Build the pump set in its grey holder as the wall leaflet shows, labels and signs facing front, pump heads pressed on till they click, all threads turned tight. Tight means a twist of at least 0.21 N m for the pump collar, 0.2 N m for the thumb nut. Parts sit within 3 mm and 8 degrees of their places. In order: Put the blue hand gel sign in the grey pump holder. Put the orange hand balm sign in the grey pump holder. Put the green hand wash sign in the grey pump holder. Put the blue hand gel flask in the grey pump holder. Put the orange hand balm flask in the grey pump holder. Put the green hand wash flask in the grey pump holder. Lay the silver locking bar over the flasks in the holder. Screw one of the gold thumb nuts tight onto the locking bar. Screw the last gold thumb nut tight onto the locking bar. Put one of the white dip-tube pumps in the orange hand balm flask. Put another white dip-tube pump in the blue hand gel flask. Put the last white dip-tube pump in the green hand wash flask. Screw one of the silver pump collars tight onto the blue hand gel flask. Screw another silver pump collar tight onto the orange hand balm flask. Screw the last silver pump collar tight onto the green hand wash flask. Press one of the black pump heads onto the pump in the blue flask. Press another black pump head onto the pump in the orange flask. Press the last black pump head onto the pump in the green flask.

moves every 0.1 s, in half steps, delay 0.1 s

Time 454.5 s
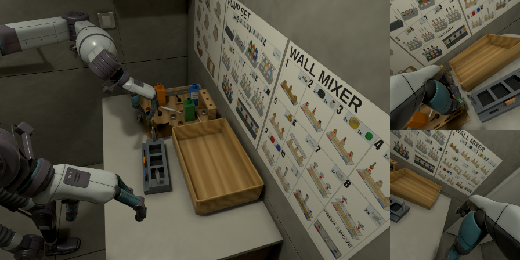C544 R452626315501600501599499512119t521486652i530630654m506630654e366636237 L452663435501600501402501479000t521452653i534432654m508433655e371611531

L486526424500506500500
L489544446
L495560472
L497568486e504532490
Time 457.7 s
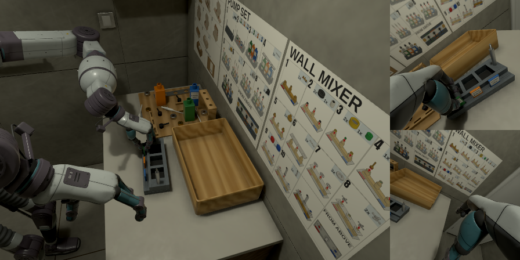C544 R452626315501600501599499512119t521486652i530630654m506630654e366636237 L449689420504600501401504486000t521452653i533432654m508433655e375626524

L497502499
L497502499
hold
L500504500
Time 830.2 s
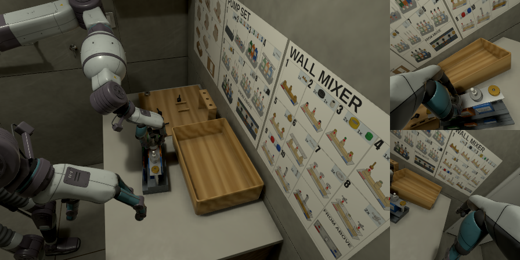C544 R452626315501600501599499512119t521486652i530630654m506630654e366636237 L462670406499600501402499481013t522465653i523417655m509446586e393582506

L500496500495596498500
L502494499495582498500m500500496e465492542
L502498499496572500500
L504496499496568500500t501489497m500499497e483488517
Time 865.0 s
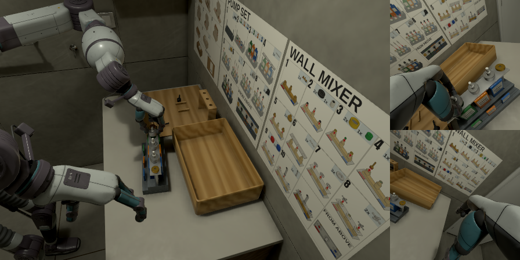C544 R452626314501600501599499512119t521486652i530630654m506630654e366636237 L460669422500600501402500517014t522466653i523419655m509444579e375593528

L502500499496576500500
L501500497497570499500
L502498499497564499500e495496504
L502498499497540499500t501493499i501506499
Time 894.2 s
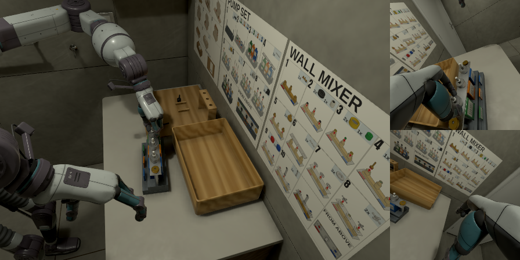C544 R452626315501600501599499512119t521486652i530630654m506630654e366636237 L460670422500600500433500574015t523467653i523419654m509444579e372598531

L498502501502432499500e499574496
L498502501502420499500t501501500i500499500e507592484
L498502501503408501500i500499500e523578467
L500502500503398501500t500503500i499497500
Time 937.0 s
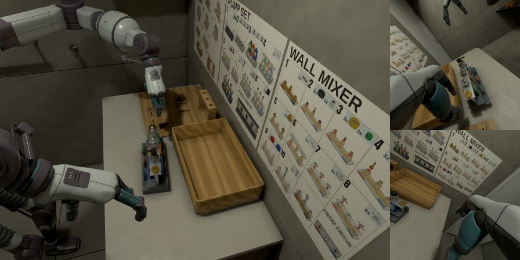C544 R452626315501600501599499512119t521486652i530630654m506630654e366637237 L462661449503600499467502594018t521469653i522415655m508446593e361600539

L499540578503520503500e488520507
L499550561503516501500e493520503
L498562538503510501500
L501562523503506501500
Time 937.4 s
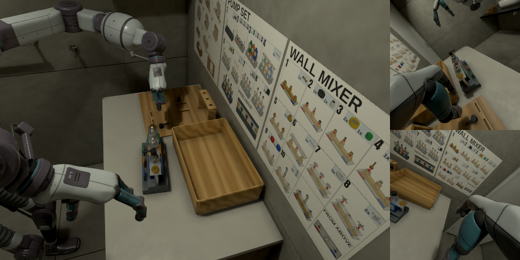C544 R452626315501600501599499512119t521486652i530630654m506630654e366637237 L462669463502600500479501598018t521469653i522415655m508446593e359604540

L500568511
L500568506
L501566502502500499500e505520496
L500562500e505516496
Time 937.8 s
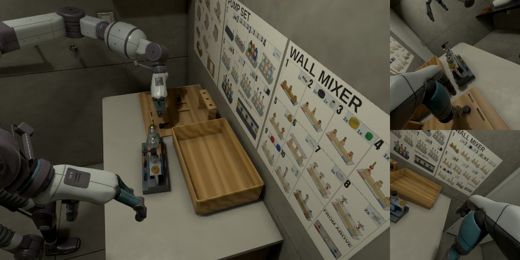C544 R452626315501600501599499512119t521486652i530630654m506630654e366637237 L462684467501600500482500598018t521469653i522415655m508446593e360611539

L500550500
L500534500
L500516500
hold
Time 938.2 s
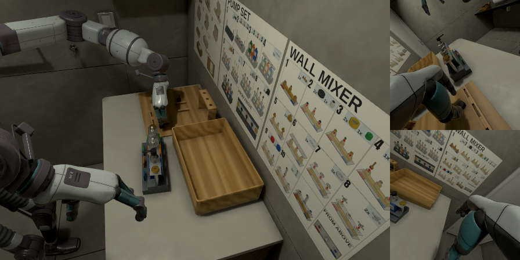C544 R452626315501600501599499512119t521486652i530630654m506630654e367637237 L462693467501600501482499598018t521469653i522415655m508446593e360613538

hold
hold
hold
L500512500
L502524499502500499500
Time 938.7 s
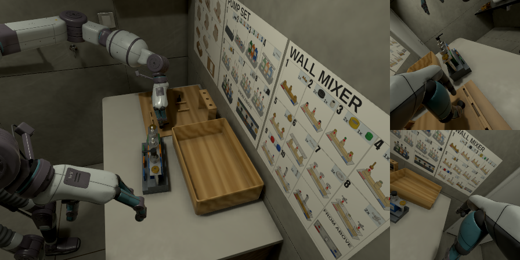C544 R452626315501600501599499512119t521486652i530630654m506630654e366637237 L462693467502600501482499598018t521469653i522415655m508446593e360613538

L502530499503500501500
L503526501
L501524502
L500522500
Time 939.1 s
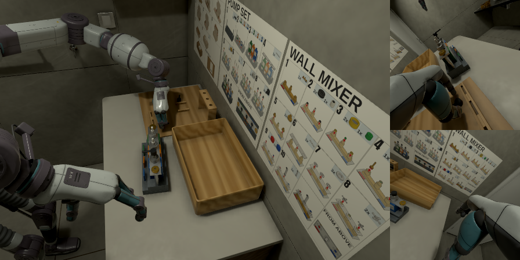C544 R452626315501600501599499512119t521486652i530630654m506630654e366637237 L462700467501600502482498598018t521469653i522415655m508446593e361616537

L500512500
hold
hold
hold
Lt500499500i500503500
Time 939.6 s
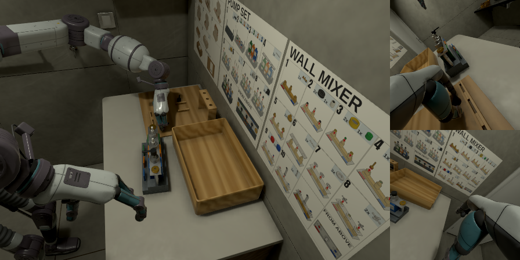C544 R452626315501600501599499512119t521486652i530630654m506630654e366637237 L462701467501600502482498598018t521469653i522415655m508446593e362617537

Lt500495500i501506500
Li501506500
Lt500496500i501506500
Lt500497500i501506500
Lt500497500i500506500
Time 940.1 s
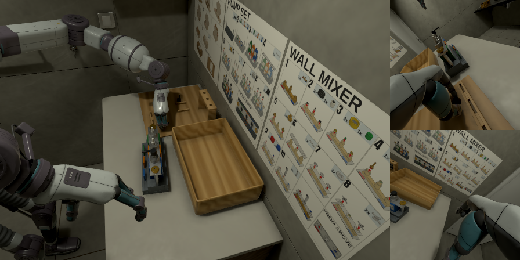C544 R452626315501600501599499512119t521486652i530630654m506630654e366637237 L462701467501600502482498598010t521464653i524422655m508446593e361617537

Lt500496500i500506500
Lt501496499i501506498m500500499
Lt502485495i503515494m500500497
Lt502475492i504524490m500501496
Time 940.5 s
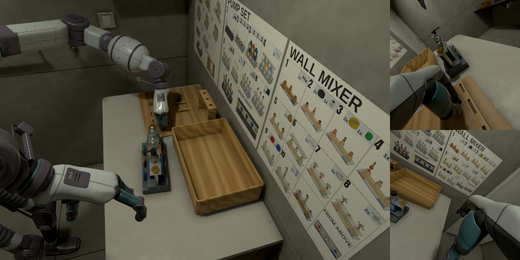C544 R452626315501600501599499512119t521486652i530630654m506630654e366637237 L462701467501600502482498598008t521463653i524425656m508446593e361617537

Lt503473490i505526489m500500496
Lt503473491m500500496
Lm500500496
Li498526489m500500496
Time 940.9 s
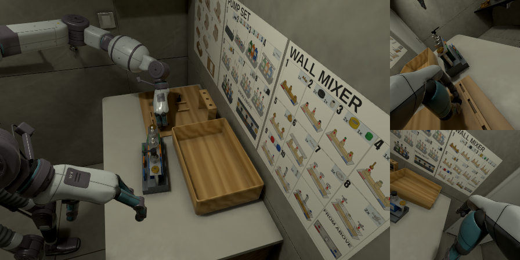C544 R452626315501600501599499512119t521486652i530630654m506630654e366637237 L462701467501600502482498598003t518460652i533427655m508446587e361617537

Lt509477492i496526488m500500496
L500498500t511484495i493520491m500500496
L500484500t513491498i490513495m500500496e499486503
L500466500t513492499i492511496m500500496e498478505
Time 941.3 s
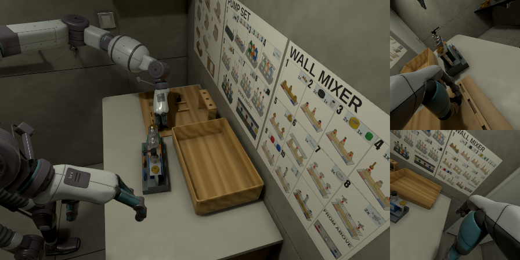C544 R452626315501600501599499512119t521486652i530630654m506630654e366637237 L462701467501600502482498598001t515458651i534429655m509446583e361617537

L500440500i499510497m500499497e494472507
L497426499500498500500t504486497e493470509
L501406491500490500500e488460513
L498406484501482502500t500486496i502512496m500499499e486458514
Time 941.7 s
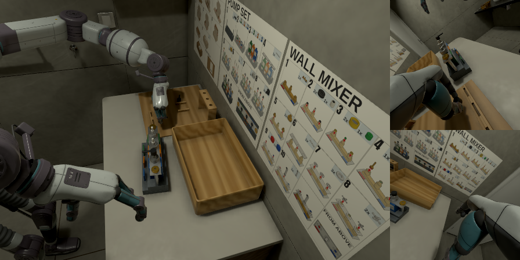C544 R452626315501600501599499512119t521486652i530630654m506630654e366637237 L462690467502600502481498598007t526463653i524426655m509445579e360611539

L500420478498472501500t500484495i503516495e486460512
L500444474498466501500t500481494i503519493m500499500
L500470472498462501500t500479493i503521492
L500482472500462500500t501476492i504524491
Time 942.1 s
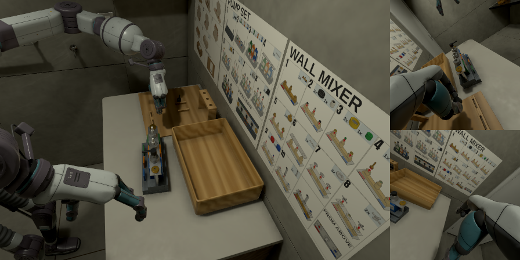C544 R452626315501600501599499512119t521486652i530630654m506630654e366637237 L462674463501600502464498593007t526462653i524426655m509444578e357604541

L500486474500462500500t501474490i505526489
L500488472500462500500
L500488472500462500500t501474491
L500488472500462500500i503527489
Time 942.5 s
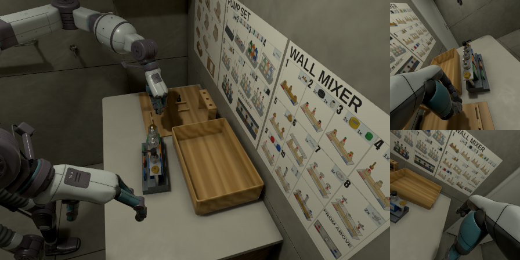C544 R452626315501600501599499512119t521486652i530630654m506630654e366637237 L462670456500600503437498578006t524461653i526426655m509444579e356599542

L500488472500462500500e506476498
L499488470500462500500
L499488470500462500500
L500488472500462500500t507475491i497527488
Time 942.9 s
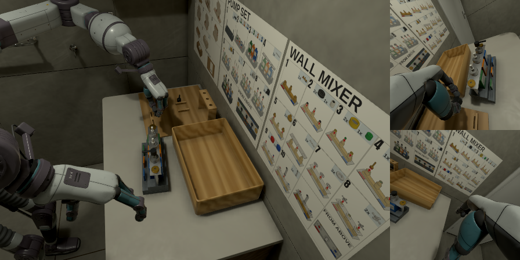C544 R452626315501600501599499512119t521486652i530630654m506630654e367637237 L462668451499600502418498558004t520460652i532427655m509444579e357595541

L498490473502462499500
L500488472502462499500t510475491
L500486472500460500500
L500488472500460500500e529488480
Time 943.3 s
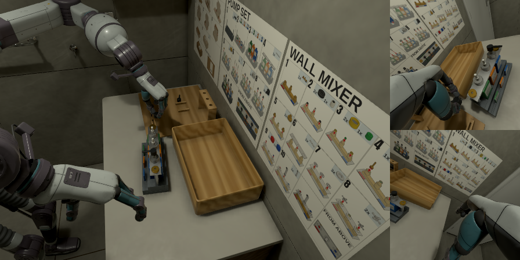C544 R452626315501600501599499512119t521486652i530630654m506630654e367637237 L462666446499600502407498537005t519460652i530427655m509444579e360594540

L500490472502462499500t510474491
L501488471502462499500
L500490472503462501500
L500490472503462501500
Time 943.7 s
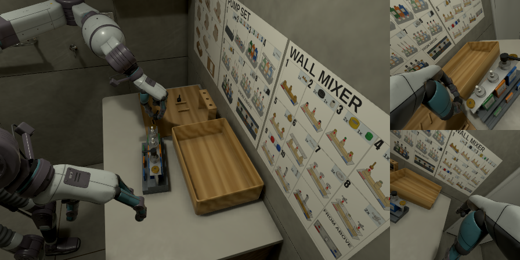C544 R452626315501600501599499512119t521486652i530630654m506630654e367637237 L462663440499600501400499509006t524461653i530426655m509444579e366593535

L499488470501462502500
L499488470501462502500e544488461
L500488472503462501500e547486455
L501490471503462501500e546488453
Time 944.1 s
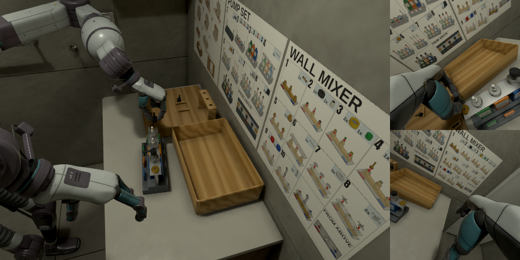C544 R452626315501600501599499512119t521486652i530630654m506630654e367637237 L462660434499600501402499479006t525461653i530426655m509444579e377591526

L501490470503462501500e547492451
L499490470503462501500e546492449
L498490473503462501500e544494450
L500488472503462501500e542492449
